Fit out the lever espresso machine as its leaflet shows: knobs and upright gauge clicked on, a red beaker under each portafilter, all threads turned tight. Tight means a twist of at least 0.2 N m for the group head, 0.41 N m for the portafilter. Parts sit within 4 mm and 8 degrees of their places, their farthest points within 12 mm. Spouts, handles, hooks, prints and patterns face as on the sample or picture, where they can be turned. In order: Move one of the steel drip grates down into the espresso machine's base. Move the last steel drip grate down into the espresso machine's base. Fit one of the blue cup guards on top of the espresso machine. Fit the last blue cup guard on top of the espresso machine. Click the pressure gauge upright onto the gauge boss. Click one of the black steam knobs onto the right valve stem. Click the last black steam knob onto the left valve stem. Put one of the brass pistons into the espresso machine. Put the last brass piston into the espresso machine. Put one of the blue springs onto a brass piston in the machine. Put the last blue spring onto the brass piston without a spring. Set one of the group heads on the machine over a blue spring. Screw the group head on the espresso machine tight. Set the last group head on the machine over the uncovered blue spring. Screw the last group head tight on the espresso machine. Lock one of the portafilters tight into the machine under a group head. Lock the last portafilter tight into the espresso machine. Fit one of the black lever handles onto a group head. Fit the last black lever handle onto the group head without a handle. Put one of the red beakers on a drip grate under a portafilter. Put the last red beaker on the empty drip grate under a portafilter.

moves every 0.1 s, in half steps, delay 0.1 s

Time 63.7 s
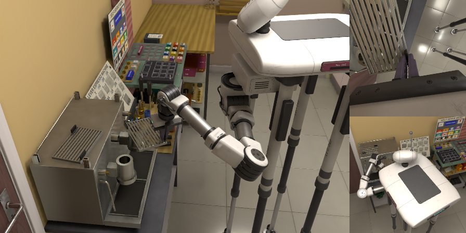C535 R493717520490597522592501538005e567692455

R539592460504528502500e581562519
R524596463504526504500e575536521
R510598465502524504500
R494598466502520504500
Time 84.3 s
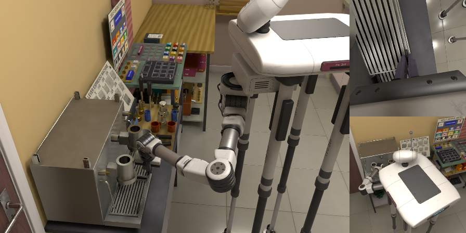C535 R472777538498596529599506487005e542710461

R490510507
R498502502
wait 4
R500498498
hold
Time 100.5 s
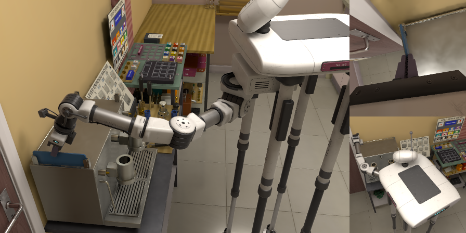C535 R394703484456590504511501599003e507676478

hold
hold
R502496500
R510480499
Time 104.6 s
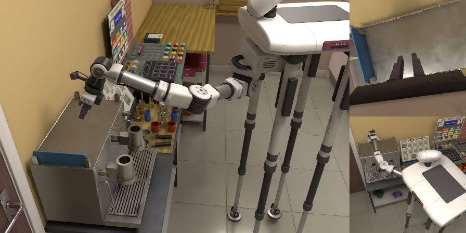C535 R414690527456590504512501599020e524670522

B484471501
B487476500
B490482500
B493488500
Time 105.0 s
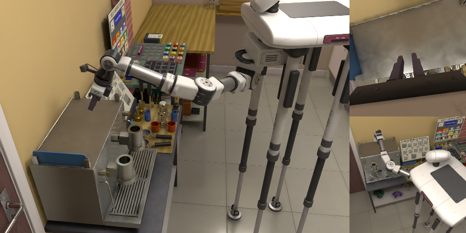C535 R419690540456590504512501599020e529670536

hold
hold
hold
hold
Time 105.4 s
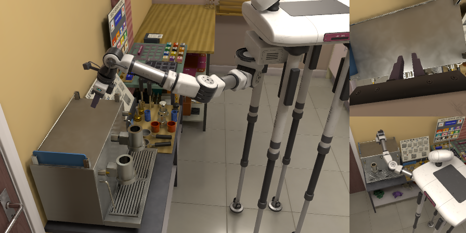C535 R420690544456590504512501599020e531670539

hold
R509486511500496498500
R519478523502492498500
R527478550502482496500
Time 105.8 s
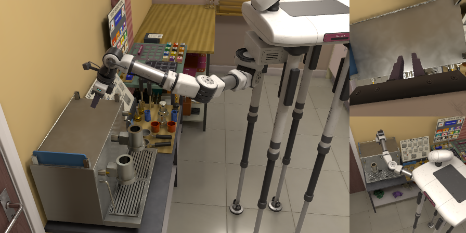C535 R421689544456590504510501599020e531670539

R529486574505474492500
R528496594505468490500
R526506602505464490500
R523514606505464492500
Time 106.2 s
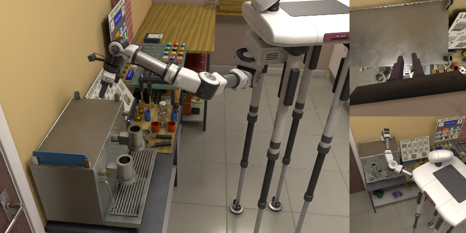C535 R427686558460592499493498600020e532666539

R521520606505466492500
R517526605505466492500
R513534603503466492500
R512548597502466494500
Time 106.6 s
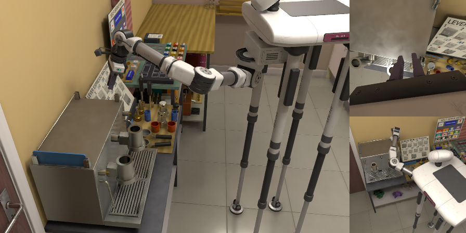C535 R432690581466594493468496595020e528663544

R510558591502466496500
R509570583502466496500e460524537
R507580575502466496500
R508590563500464496500
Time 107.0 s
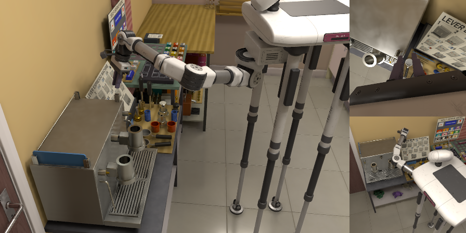C535 R435702600472595486445496584020e520665553

R509594555500464496500
R507598547498464498500
R505602540498462498500
R506602536498462498500
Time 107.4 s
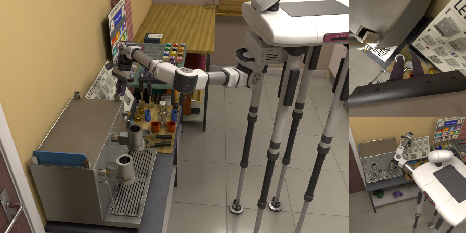C535 R436722612480596480425498566020e512672560

R508604533498464500500
R508606529496466500500
R506606526496466500500
R504606524496466502500
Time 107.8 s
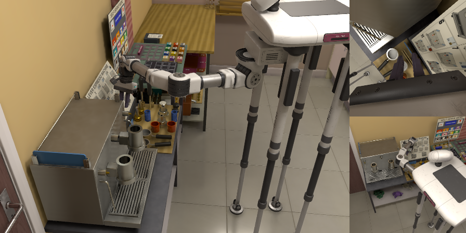C535 R438744619487596473410500544020e507682568

R507606522496466502500
R507602518496470502500
R505594514496474502500
R503574508496482502500
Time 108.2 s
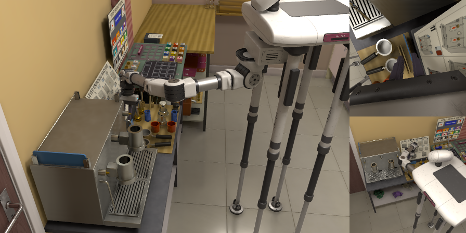C535 R439767624494595468402500520020e503694577

R502550502498490502500
R500524498
hold
hold
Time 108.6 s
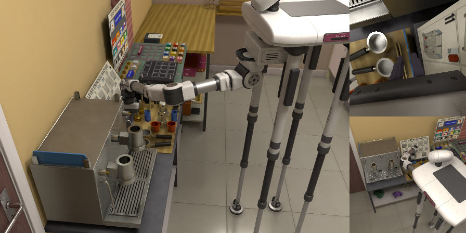C535 R440779625496594466401500511020e502701581

hold
hold
hold
R498500500
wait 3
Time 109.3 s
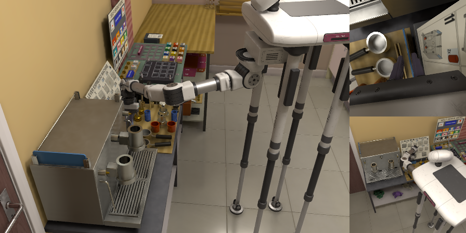C535 R439779625496594466401500512020e502701581

R498516496
R497534492500500498500
R497544490
R498544494
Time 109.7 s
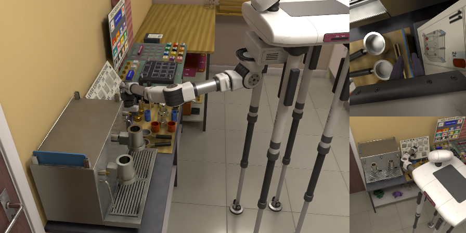C535 R439783624497594466401501512020e502703581

R500540498
R500530498
R500516500
R500506500
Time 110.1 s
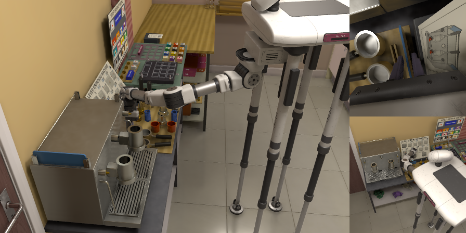C535 R439791623497594466401501512020e503707583

hold
R500500500500500500479
R500500500
hold
hold
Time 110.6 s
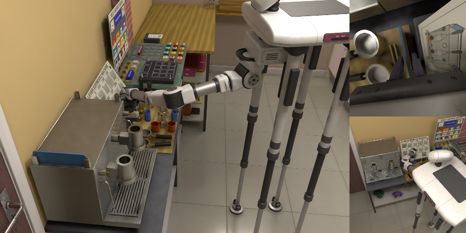C535 R439791623496594466401500512019e503707583

hold
hold
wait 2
R500478500
R498454500
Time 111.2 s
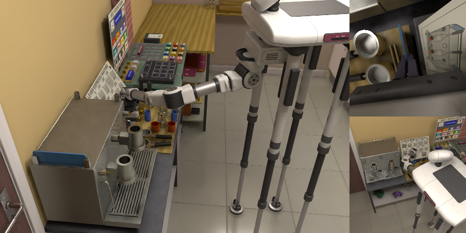C535 R439791623496594466401500512004e503707583

R494436498502508500500
R490428493504518498500e504468472
R485416487508528497500
R479406483510536495500
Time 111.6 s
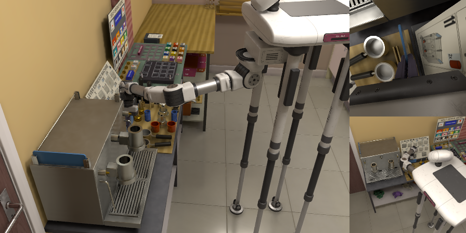C535 R438779623495594468402500518004e503701579

R475400482510542495500
R475398482510546497500
R473400480510546499500
R473400480510546501500
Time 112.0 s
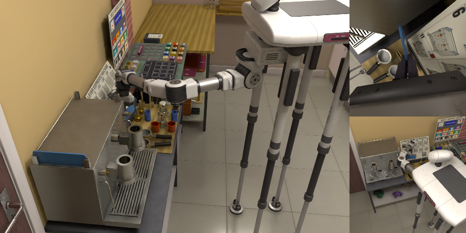C535 R433758619489597477411501546004e505691571

R473400480510546501500
R473398480508546503500
R473400478508546505500
R473400480508546505500
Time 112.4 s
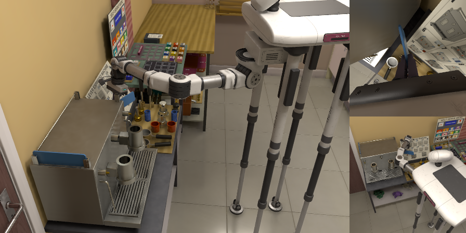C535 R427737615482598488432497573004e508681565

R473400478506544504500
R473400476504544506500
R472402474503542508500
R470402470503542508500
